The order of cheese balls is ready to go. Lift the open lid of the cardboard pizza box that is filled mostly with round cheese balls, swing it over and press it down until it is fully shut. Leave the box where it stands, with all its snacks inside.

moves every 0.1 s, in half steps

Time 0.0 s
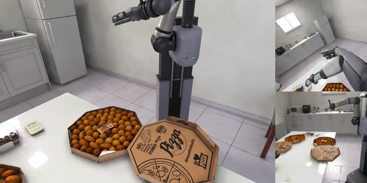C529 R472522447405528484487513598081t513490603i518589604m503590605r489590602e543499499

R502498500t500501500i500499500m500499500r500499500
R508514487506496499500t500509501i500491501m500491500r500491500
R517536464515488496500t500511501i500487501m500488500r500488500
R531562440523480495500t500515501i500486501m500488500r500488500
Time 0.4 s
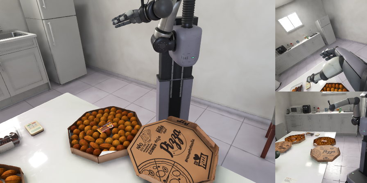C529 R474526444406530482483508598068t513499604i518578605m503580605r490580602e543499497

R542580423529472492500t500513500i500488500m500488500r500488500
R552590421532468491500t500512500i500489500m500488500r500488500
R560592424534468489500t500510500i500491500m500488500r500488500
R567594429534466489500t500507500i500498500m500498500r500494500
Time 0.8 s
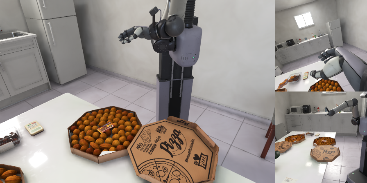C529 R483542430412539472466491594041t513512605i518566606m503566605r490566602e544503489

R570592434532466487500t501522496i500490498m500495499r500496500e494520457
R578592441531466484500t500501500i500497500m500498500e493518463
R581590447529466484500t501514497i500489498m500492499
R586588454529464484500t500491501i500503500m500499500
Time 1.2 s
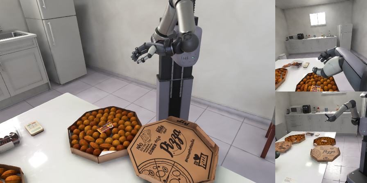C529 R494556420421551465449479584028t513522604i518560605m503563605r490564602e544506482

R589586461529464484500i500503500e498518471
R592584467527462482500i500506501e492516473
R593582471527462482500e496518473
R594580478525462481500
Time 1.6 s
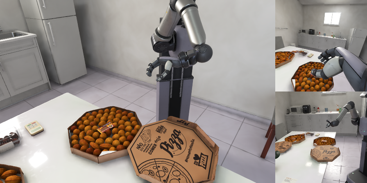C529 R512573413438566458428472563036t513515604i518563605m503564605r490564602e544510477

R598580482525462481500
R599578486523462481500
R598576490523462481500
R596574494521460483500
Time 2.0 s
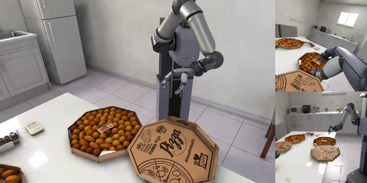C529 R527586411453576456415473544036t513515604i518563605m503564605r490564602e547513474

R596574496521460481500
R595574500519458481500
R593574502519458483500e500524474
R590574503519458483500e498528471
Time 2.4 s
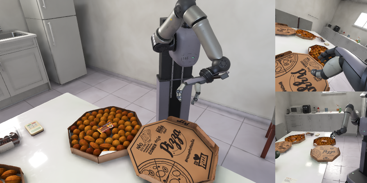C529 R546600410474586457403479516036t513515604i518564605m503564605r490564602e549517470

R587576503519458483500
R583578500517458482500
R581580500515456484500
R573584499515458484500
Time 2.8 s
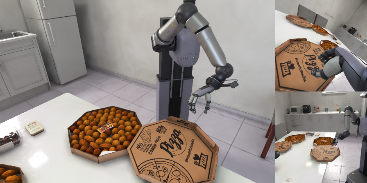C529 R561614410493592462401488489036t513515604i518563605m503564605r490564602e550523466

R563584495514458486500
R548582491512462488500
R534576487510466489500
R520556491507474491500
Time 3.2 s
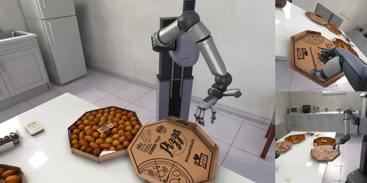C529 R569629409507595469405497468036t513515604i518564605m503564605r490564602e552530461

R509530495
R502510498
hold
hold
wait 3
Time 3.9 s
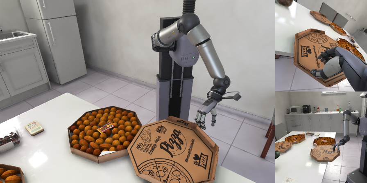C529 R570631408510595471407499463036t513515604i518564605m503564605r490564602e551532460

R502496502
hold
hold
hold
R505526497502500498500e496524485
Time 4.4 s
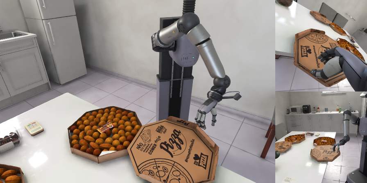C529 R570631408510595471407499464036t513515604i518564605m503564605r490564602e551532460

R507554493e496550473
R510578487503500496500
R509584481503500496500t500504500i500496500m500496500r500496500
R509576481i500498500m500499500
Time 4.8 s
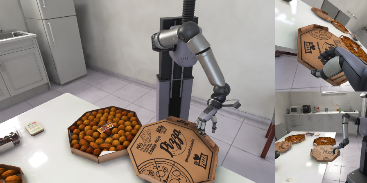C529 R571642406512595472407501464035t513515604i518563605m503563605r490563602e551542455

R508562485t500509499i500495499m500498500
R507538491t500501500i500499500
R505518497t500506499i500496500m500498500r500499500
Rt500498501i500500501
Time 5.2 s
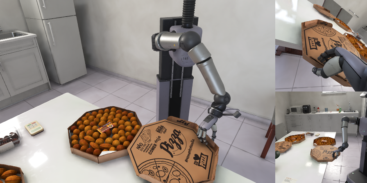C529 R573650404512595473407502464027t513521604i518560605m503561605r490560602e553550453

Rt500503500i500499500m500499500r500496500
Rt500500501i500497500m500498500
Rt500504500i500495500m500496500r500495500
Rt500504500i500495500r500495500
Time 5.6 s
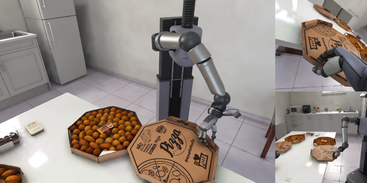C529 R573651404513595473407502463022t513523604i518556605m503559605r490556602e553550453

Ri500495500m500496500r500495500
Rt500504500i500495500m500496500r500495500
Rt499504500i500495500m500496500r500495500
Ri500495500m500496500r500495500
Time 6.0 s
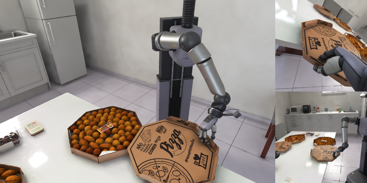C529 R573651404513595473407502463012t513527604i518550606m503554605r490550602e553550453

Rt500504500i500494500m500496500r500494500
Rt500504500i500494500m500496500r500499500
Rt500504500i500499499m500496500
Rt500499500i500500499m500496500
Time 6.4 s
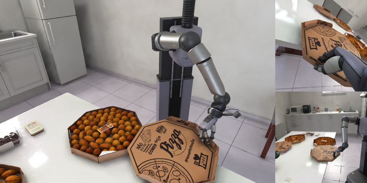C529 R572650404513595473407502464006t512530605i518547606m503549605r489548603e553550453

Rm500496500r500500499
Rt500505499i500495499m500500499r500498499
Rt501512497i499492498m500498499
Rt502518494i499489496m500497498r500498499
